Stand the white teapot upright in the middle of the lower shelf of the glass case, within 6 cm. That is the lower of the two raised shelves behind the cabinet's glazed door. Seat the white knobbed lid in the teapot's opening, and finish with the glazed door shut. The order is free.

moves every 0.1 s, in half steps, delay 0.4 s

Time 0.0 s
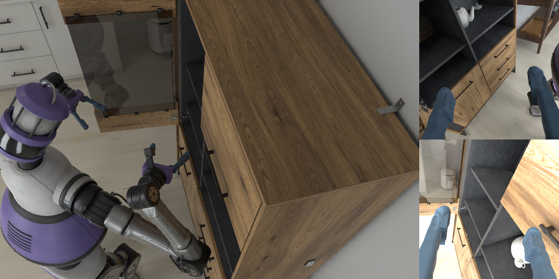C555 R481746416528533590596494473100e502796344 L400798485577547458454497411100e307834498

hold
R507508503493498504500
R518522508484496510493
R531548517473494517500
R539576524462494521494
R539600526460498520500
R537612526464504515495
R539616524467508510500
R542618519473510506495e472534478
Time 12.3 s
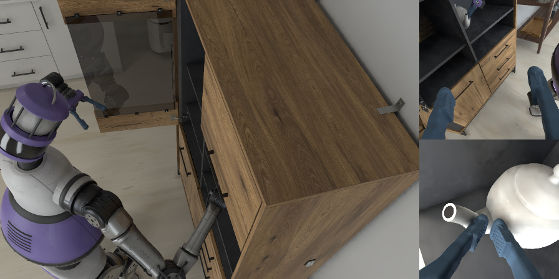C555 R543833437532564570590502457005e482824337 L400798485577547458454497411100e307834498

R501496531502498500513
R493482497
R486468468500500500533
R480458451
R480456449500500500524
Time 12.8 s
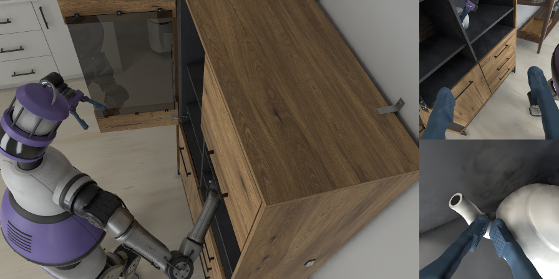C555 R543833451531564570591502458004e488823345 L400798485577547458454497411100e307834498

R482466459
R489476472
R495488487
hold
hold
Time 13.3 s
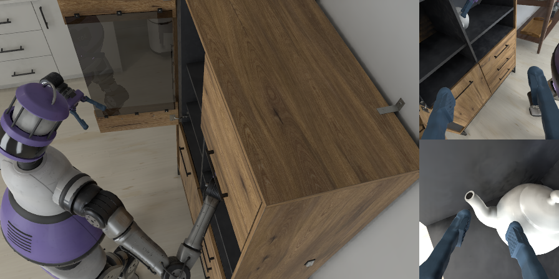C555 R538824441531564571591502459050e486821339 L400798485577547458454497411100e307834498

R500500500
R504502493505502503505
R518506479515506513500
R533510467525512527515
R554512460534516541500
R571510461543518549511
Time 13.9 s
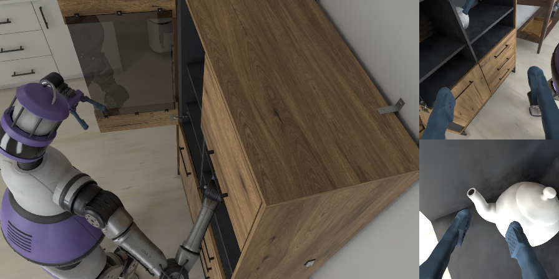C555 R537822439531564571591502459050e485821337 L400798485577547458454497411100e307834498

R579510469546520557500
R583510478547518559511
R584512488546516557500e527510561
R584514499546514557505e533504568
R579516506544514557500e538494571
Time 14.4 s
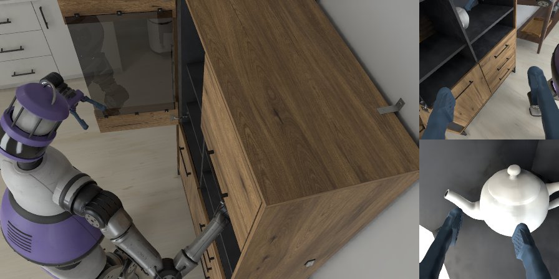C555 R549824430522552583580539454076e479829339 L400798485577547458454497411100e307834498

R573520511544514553500
R559526517540512548500
R546532520530510538500
R526536523513506521500
R511532520
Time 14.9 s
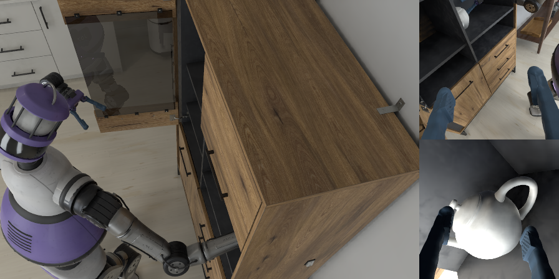C555 R571827428514521597536590475092e487830356 L400798485577547458454497411100e307834498

R502518510500502500500
hold
R500500500
hold
R501500506
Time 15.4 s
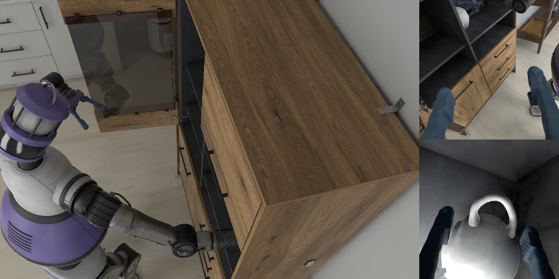C555 R582835433517503599508600496092e493826369 L400798485577547458454497411100e307834498

R505502519
R507504531
R506504534
R505502532
R505502532
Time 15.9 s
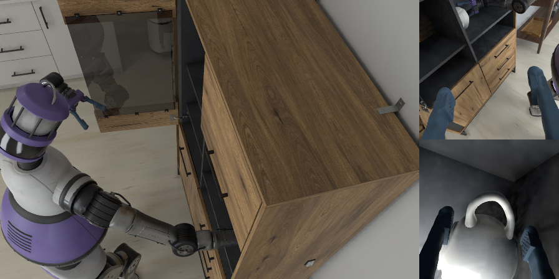C555 R582836434517503598508600496092e493826370 L400798485577547458454497411100e307834498

R506500525
R503500512
R500500502
R500500500500500500467
hold
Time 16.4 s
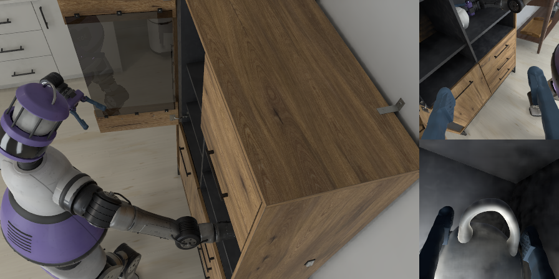C555 R583837443517503598508600496092e496823376 L400798485577547458454497411100e307834498

hold
hold
hold
R498486500
R498474500
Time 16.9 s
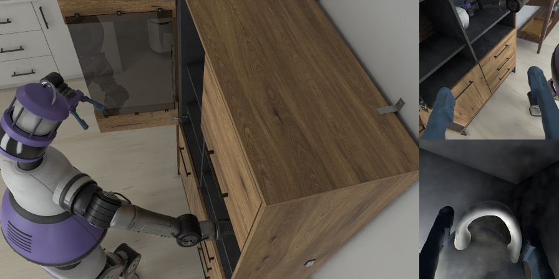C555 R584837444517503598508600496086e496823377 L400798485577547458454497411100e307834498

R500464500
R500464498
R500476498501500506500
R500488500
hold
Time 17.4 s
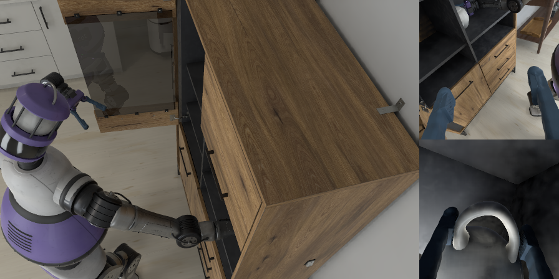C555 R584835444517503598509599495081e496823376 L400798485577547458454497411100e307834498

R500496500503500505500
hold
hold
hold
hold
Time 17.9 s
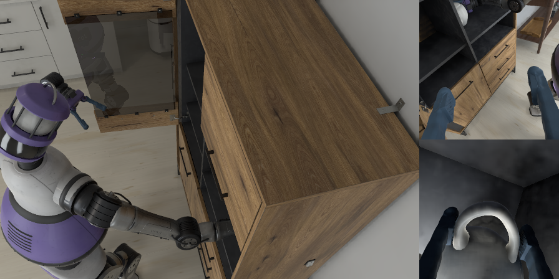C555 R584831444517504598509599495081e495824375 L400798485577547458454497411100e307834498

hold
Re504494489
Re507490476
Re508486471
Re510484473
Re510482473
Re510482475
